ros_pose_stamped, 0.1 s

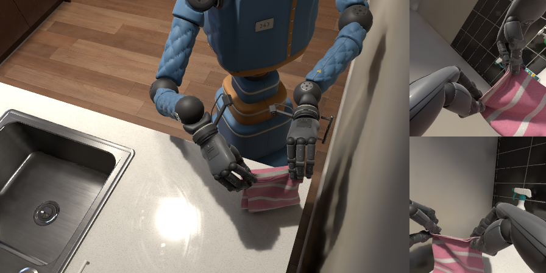R 660 -364 1080, 49 50 -72, 87 -35 36, 0, tips 15 35 124, 24 48 124, 6 48 125, -13 48 120. L 690 -259 1080, 72 -37 -59, -43 44 -79, 0, tips 15 -36 125, 24 -50 125, 6 -51 125, -13 -48 121. Camera 990 -549 1817, -55 15 -82, 38 92 -8
right_pose: {position: {x: 0.6601, y: -0.3644, z: 1.0796}, orientation: {x: -0.731, y: -0.569, z: -0.374, w: 0.048}}
right_gripper: {position: 0.0000}
right_thumb: {thumb_x: 0.0154, thumb_y: 0.0349, thumb_z: 0.1244}
right_index: {index_x: 0.0236, index_y: 0.0484, index_z: 0.1242}
right_middle: {middle_x: 0.0056, middle_y: 0.0485, middle_z: 0.1250}
right_ring: {ring_x: -0.0126, ring_y: 0.0475, ring_z: 0.1204}
left_pose: {position: {x: 0.6904, y: -0.2593, z: 1.0804}, orientation: {x: -0.387, y: 0.804, z: -0.360, w: 0.273}}
left_gripper: {position: 0.0000}
left_thumb: {thumb_x: 0.0153, thumb_y: -0.0363, thumb_z: 0.1247}
left_index: {index_x: 0.0237, index_y: -0.0499, index_z: 0.1248}
left_middle: {middle_x: 0.0056, middle_y: -0.0511, middle_z: 0.1245}
left_ring: {ring_x: -0.0126, ring_y: -0.0475, ring_z: 0.1205}

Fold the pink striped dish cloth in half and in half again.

right_pose: {position: {x: 0.6607, y: -0.3641, z: 1.0489}, orientation: {x: -0.734, y: -0.571, z: -0.365, w: 0.038}}
right_thumb: {thumb_x: 0.0179, thumb_y: 0.0507, thumb_z: 0.1196}
right_index: {index_x: 0.0227, index_y: 0.0422, index_z: 0.1215}
right_middle: {middle_x: 0.0056, middle_y: 0.0441, middle_z: 0.1226}
right_ring: {ring_x: -0.0128, ring_y: 0.0465, ring_z: 0.1199}
left_pose: {position: {x: 0.6916, y: -0.2588, z: 1.0486}, orientation: {x: -0.378, y: 0.810, z: -0.362, w: 0.265}}
left_thumb: {thumb_x: 0.0178, thumb_y: -0.0515, thumb_z: 0.1201}
left_index: {index_x: 0.0226, index_y: -0.0409, index_z: 0.1214}
left_middle: {middle_x: 0.0056, middle_y: -0.0479, middle_z: 0.1230}
left_ring: {ring_x: -0.0130, ring_y: -0.0473, ring_z: 0.1204}
